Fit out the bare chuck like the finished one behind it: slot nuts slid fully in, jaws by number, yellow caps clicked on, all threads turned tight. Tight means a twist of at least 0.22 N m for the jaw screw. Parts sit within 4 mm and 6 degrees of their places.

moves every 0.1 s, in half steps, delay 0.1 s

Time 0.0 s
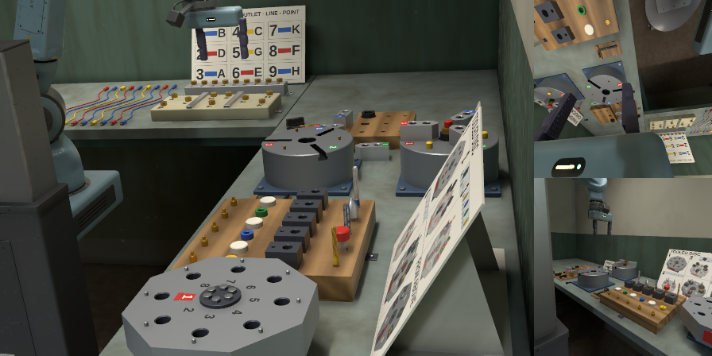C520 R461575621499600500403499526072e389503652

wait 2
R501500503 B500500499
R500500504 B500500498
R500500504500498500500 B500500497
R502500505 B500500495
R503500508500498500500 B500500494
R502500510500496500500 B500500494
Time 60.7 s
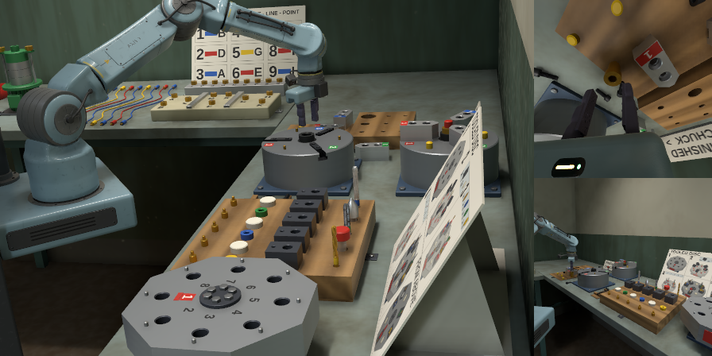C520 R516643725500600500570500571039e440564711

R498534499
R500526500499500502491
R498514499
R498504499
hold
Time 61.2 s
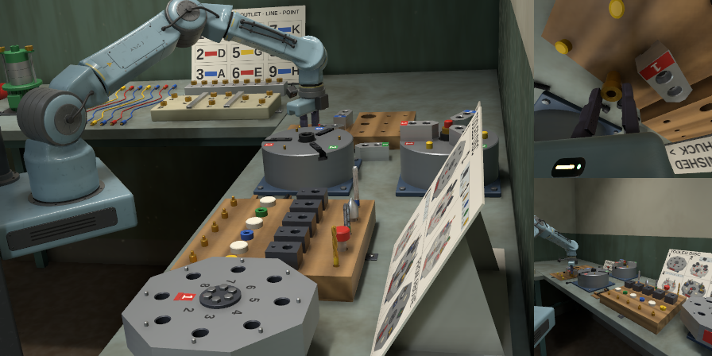C520 R516650725499600499570501571030e441568712

R500498500500498500470
hold
hold
hold
hold
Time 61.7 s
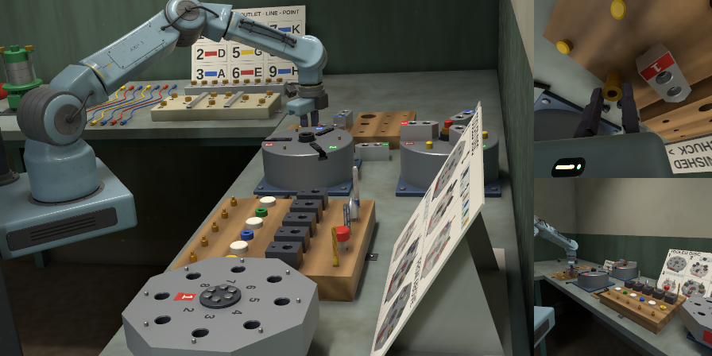C520 R516650725499600499570501572027e441568712

hold
R499486497
R500468496
R498444481
R498426463e485450486
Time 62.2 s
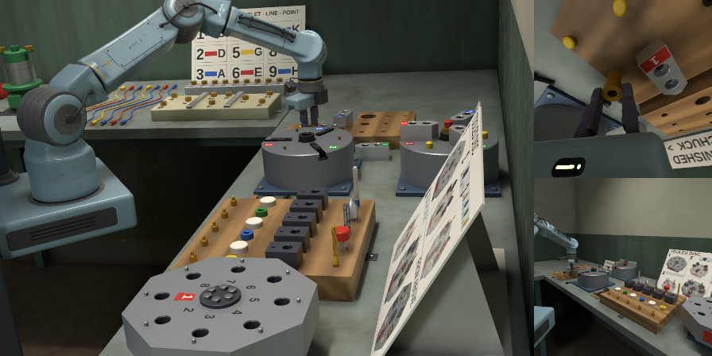C520 R515645724499600500570501572027e441565711

R496418436
R495422412
R494436396500502500500
R494450392
R493458385498500499500
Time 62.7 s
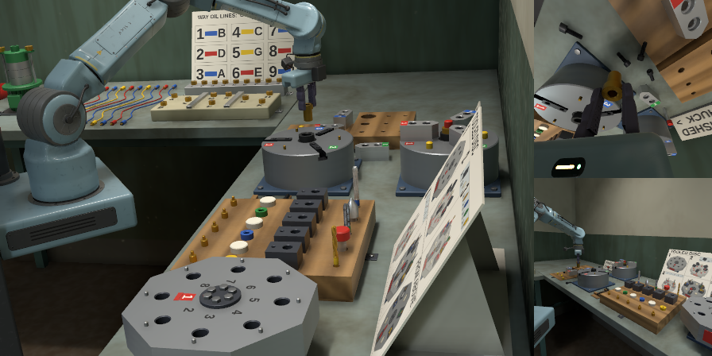C520 R514625703499600500570501571027e437548703

R491464384
R493466389
R494472396500500500500
R496490420
R497510447e508500484
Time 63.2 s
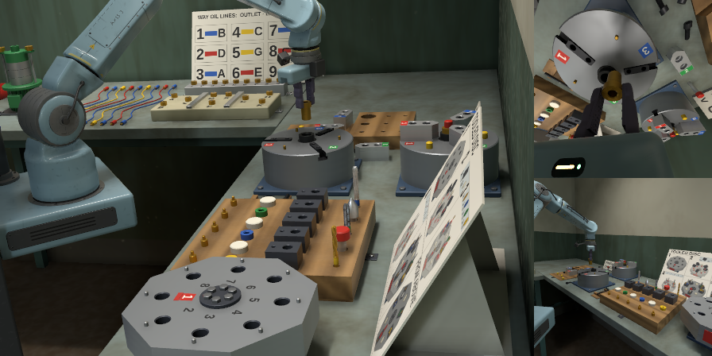C520 R512616672500600500570500571027e437535688

R498524472
R499526488
R499516497
hold
hold
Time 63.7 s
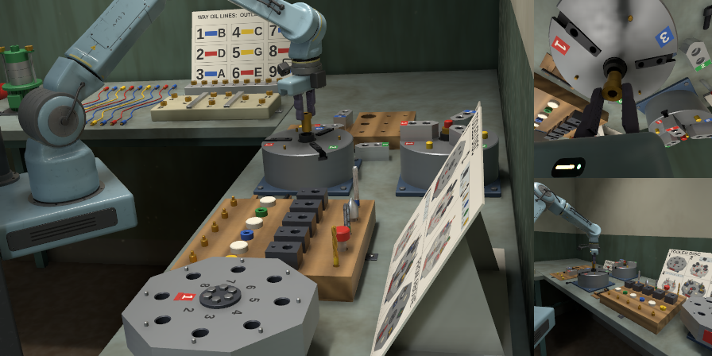C520 R511621667500600500570501571027e439536686

hold
R502500501
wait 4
R500502500502500501500
R497506501
R497510501501500503500
R499510502
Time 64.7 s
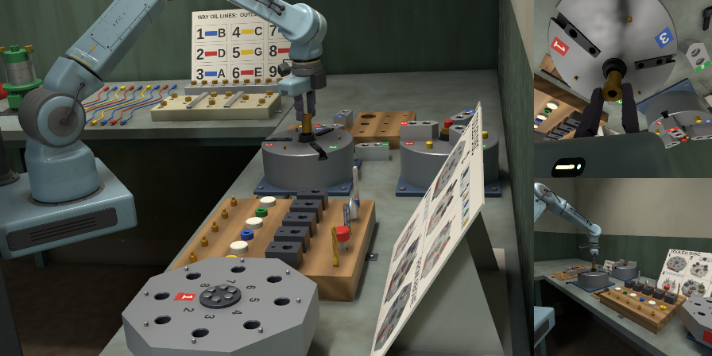C520 R511622667499600500570500571027e440537686

R501512498
R501510498
R500512500
R500512500
R500510500
